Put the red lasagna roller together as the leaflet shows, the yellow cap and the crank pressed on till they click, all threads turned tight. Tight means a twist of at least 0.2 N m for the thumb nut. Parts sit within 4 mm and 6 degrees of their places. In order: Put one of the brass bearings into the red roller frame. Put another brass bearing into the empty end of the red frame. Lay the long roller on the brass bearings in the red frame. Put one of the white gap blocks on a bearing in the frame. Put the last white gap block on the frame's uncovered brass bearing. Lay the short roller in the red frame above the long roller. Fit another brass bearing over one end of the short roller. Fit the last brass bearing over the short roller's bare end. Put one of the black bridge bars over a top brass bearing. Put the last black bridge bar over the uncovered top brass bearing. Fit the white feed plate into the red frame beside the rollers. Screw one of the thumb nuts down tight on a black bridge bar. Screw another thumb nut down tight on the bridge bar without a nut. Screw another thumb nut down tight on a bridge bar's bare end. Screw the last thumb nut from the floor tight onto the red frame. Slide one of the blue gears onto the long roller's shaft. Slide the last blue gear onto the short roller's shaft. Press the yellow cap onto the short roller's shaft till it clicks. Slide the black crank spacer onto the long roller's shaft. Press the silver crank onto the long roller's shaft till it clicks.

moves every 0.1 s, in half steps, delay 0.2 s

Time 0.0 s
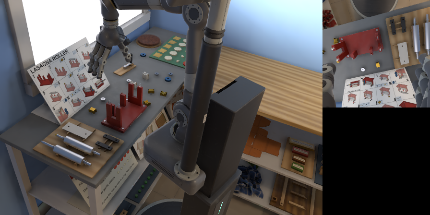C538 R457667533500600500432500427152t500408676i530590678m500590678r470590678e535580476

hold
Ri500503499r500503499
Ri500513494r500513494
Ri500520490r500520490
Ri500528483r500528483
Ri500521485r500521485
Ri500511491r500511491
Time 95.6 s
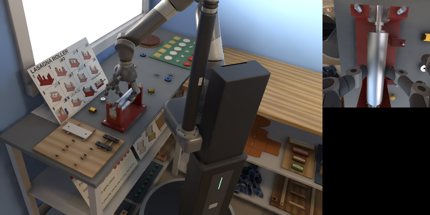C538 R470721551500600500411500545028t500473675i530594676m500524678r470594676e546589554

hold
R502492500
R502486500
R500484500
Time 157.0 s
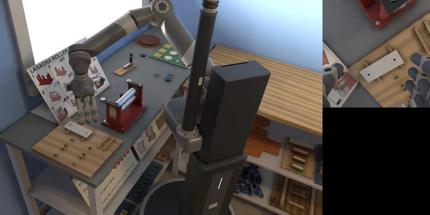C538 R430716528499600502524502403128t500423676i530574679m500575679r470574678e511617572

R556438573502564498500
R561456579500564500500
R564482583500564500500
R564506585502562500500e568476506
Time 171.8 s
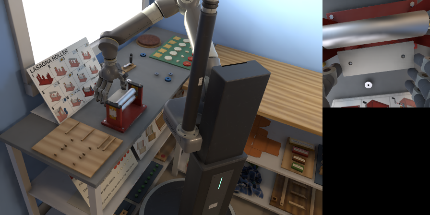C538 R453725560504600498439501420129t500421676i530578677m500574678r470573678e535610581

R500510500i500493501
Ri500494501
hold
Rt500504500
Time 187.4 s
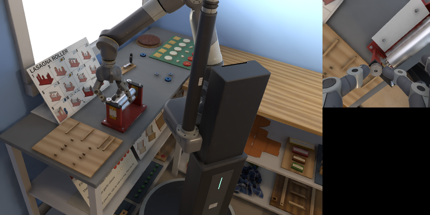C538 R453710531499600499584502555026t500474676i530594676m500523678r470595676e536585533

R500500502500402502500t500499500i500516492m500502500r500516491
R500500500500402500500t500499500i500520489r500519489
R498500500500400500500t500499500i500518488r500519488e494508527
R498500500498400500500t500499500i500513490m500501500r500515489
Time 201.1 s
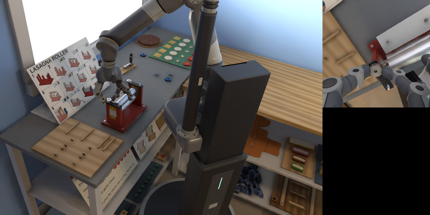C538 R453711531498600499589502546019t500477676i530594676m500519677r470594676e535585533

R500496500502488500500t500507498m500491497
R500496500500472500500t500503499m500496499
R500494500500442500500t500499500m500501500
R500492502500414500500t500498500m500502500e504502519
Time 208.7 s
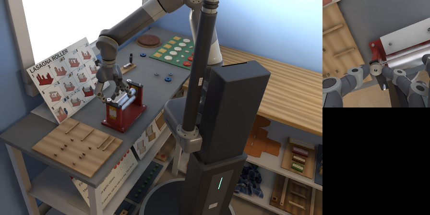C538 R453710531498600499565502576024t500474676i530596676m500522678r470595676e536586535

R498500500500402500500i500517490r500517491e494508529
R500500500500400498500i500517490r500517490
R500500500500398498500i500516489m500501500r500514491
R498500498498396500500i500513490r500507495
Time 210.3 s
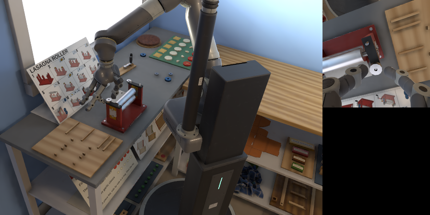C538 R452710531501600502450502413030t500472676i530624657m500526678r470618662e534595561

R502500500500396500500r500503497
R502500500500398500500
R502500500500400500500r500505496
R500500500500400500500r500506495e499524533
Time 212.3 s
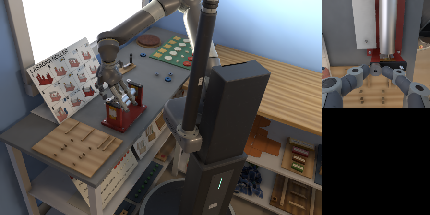C538 R453711531498600502575502434022t500475676i530624657m500521678r470623659e534603573

R500500498500600500500i500492506r500491507
R500500498500602500500i500492506m500487495r500491507e498480471
R500498500500604500500i500492506r500494504
R498500500500604502500i500492505r500497502
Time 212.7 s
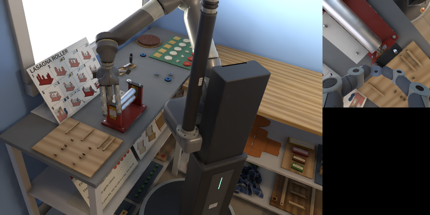C538 R453711531501600503496503400019t500477676i530615664m500520678r470612668e533599566

R498500500500604502500i500492505
R500498500500604500500i500492505r500501499e500486471
R500498500500604500500i500492505
R500500502500604500500i500492504
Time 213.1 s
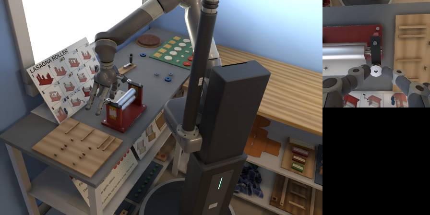C538 R452711531502600502432503427019t500477676i530607670m500520678r470606672e533594558

R500498502500606502500i500493503
R500498502500608502500
R500500502500608500500i500496502e502488474
R500498502500606500500
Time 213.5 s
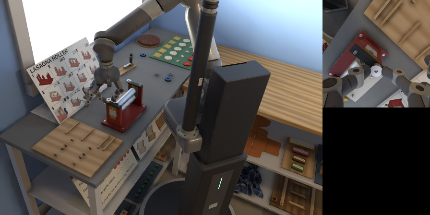C538 R452711531503600500400503500019t500477675i530597675m500520678r470603673e533591550

R502498502500606502500
R502500500502604502500
R502498500500604500500
R502498500500604500500e505492478
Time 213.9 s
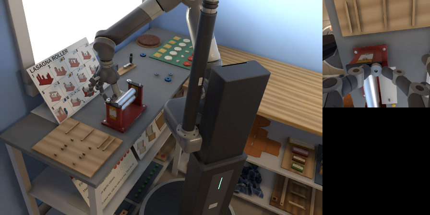C538 R452711531501600499440502580019t500477676i530594676m500520678r470603674e534588544

R502498500500604500500
R502500500500602500500
R502500500502600500500
R502498500502600500500
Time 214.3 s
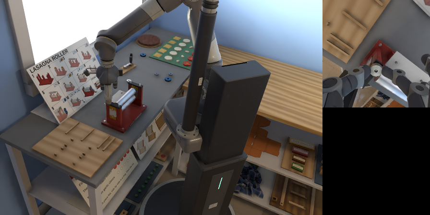C538 R453711531500600497517503599019t500477675i530594676m500520678r470603674e534587539

R502498500500600500500
R502498500500598500500
R502498498502590500500
R502498498502554500500
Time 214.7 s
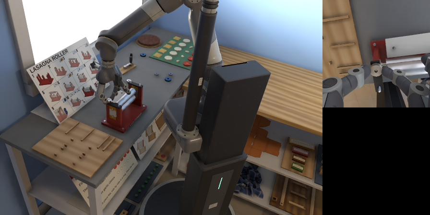C538 R453711531499600498575502566019t500477676i530594677m500520678r470603674e535586534

R502498500500518500500
hold
hold
R502498500500480500500t500504499m500493498r500503498
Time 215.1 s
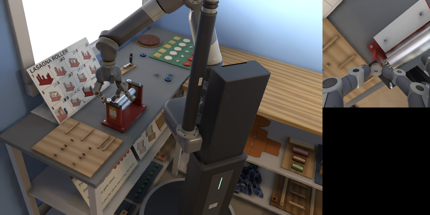C538 R453711531498600499593502538020t500477676i530594677m500520678r470603674e535585532

R502496500500458500500t500501500m500499500r500501500
R502494500500434500500t500498500m500502500e503502515
R500494502500414500500t500497500m500503500
R500496502500406500500t500496500m500504500r500501500
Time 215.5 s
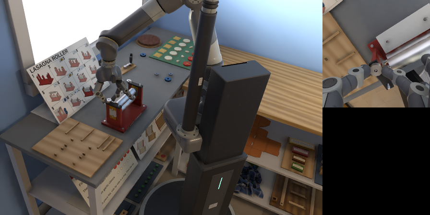C538 R453710531498600499577502564021t500476676i530594677m500521678r470602674e536585534

R498500500500404500500i500502499m500504500
R498500500500404500500i500514493r500509494
R500500502500406500500i500520489
R500508500500406498500t500499500i500519488r500515489e491510531
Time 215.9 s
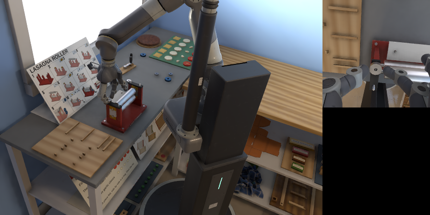C538 R453710531499600498522502597028t500473676i530595676m500525678r470604673e535586538

R500514500500410498500i500515489r500510493
R498510500498446500500i500511491
R500502498498484500500i500508494r500505496
Rr500507494
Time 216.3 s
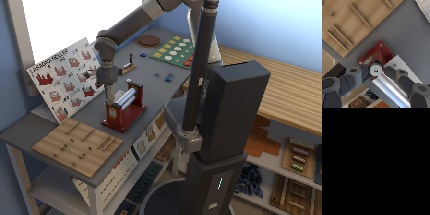C538 R452712531501600498454502589030t500472676i530620661m500526678r470617664e534588543

Ri500502498r500507494
Rt500505500m500496500
R500500502500502500500m500495500
R500500502500504500500t500506500m500495500
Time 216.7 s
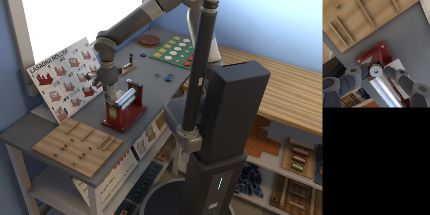C538 R452712531501600498454502589030t500472676i530624658m500526678r470623659e534588543

R500500502500506500500t500501500m500495500
R502500500500510500500t500502499m500499500
R502500500500520500500t500514494i500497503m500481492r500498501
R500500500500532500500t500525489i500494505m500467483r500494505
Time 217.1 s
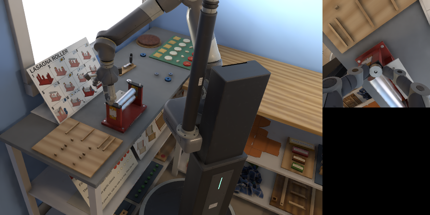C538 R452712531501600498457503590023t500475677i530624657m500521678r470624657e534588543

R500500500502544500500t500520493i500493506m500473488r500493506
R500498500502552500500t500517494i500492506m500477490r500492506
R500498500500556502500t500520492i500492506m500472487r500492506
R498498502500556502500t500523490i500492506m500467484r500492506
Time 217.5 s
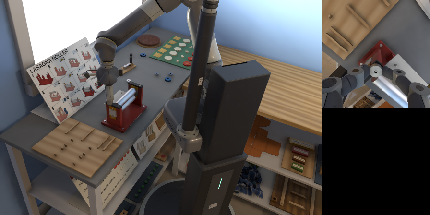C538 R453712531501600498484502599019t500477675i530618662m500519677r470619662e534587540

R498498502500556500500t500526488i500492505m500463480r500492505
R500498500500552500500t500525489i500492505m500464481r500492505
R500498500500532500500t500520492i500492505m500472487r500492505
Rt500519493i500492505m500473488r500492505
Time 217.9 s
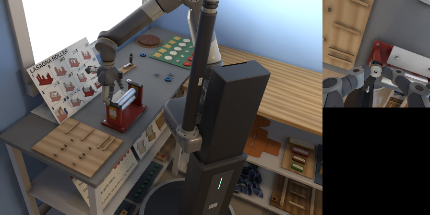C538 R453712531500600498526502596017t500478675i530608669m500518677r470608670e534586537

Rt500522490i500491504m500468484r500493504
Rt500526489i500494503m500463481r500497502
R500500502500504500500t500530485i500495502m500457475r500499500
R502498500500518500500t500533483m500453471
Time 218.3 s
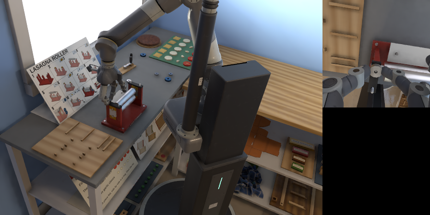C538 R453712531500600498535502594017t500478675i530598675m500519677r470599675e534586537

R502498500500530500500
R502498502500524500500r500498501
R502498502r500497501
hold
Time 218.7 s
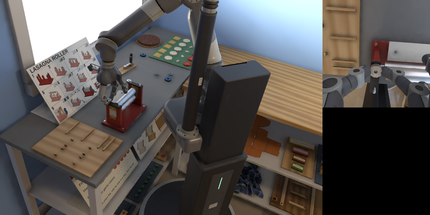C538 R453712531499600498547502588017t500478675i530595676m500518677r470599675e534586536

hold
R502498500500518500500r500498500
R502498500500534500500
R502498500500526502500
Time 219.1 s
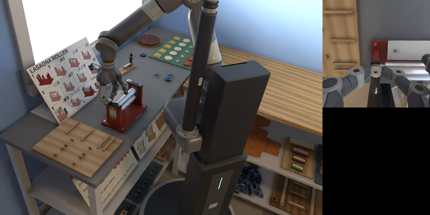C538 R453712531499600498550502586017t500478675i530595676m500518677r470596676e534586536

hold
hold
Rt500525488m500463480
R500498502t500509497m500486495
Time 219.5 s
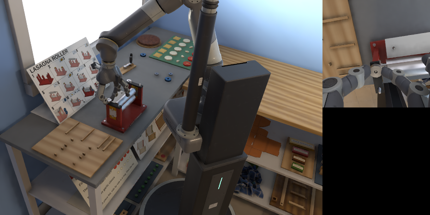C538 R453712531498600499562502579017t500478675i530595676m500518677r470594676e535586535

Rt500499500m500501500
Rt500498500m500502500
Rt500497500m500503500
Rt500497500m500503500
Rt500493500i500514492m500507500r500513493
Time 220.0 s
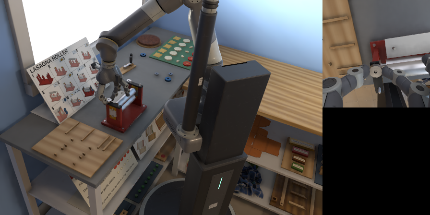C538 R453712531498600499562502578022t500475676i530595676m500521677r470594676e535586535

Ri500517491r500522488
Rt500497500i500517490
Rt500499500i500514490m500503501r500513492
Ri500513490r500510492
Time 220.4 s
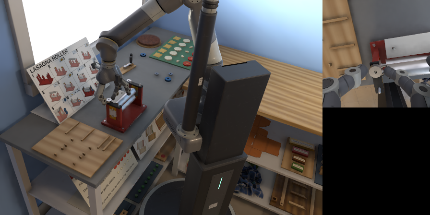C538 R453712532498600499562502578035t500469676i530609669m500527677r470610668e535586535

Rr500509493
Ri500506495
hold
R502496500
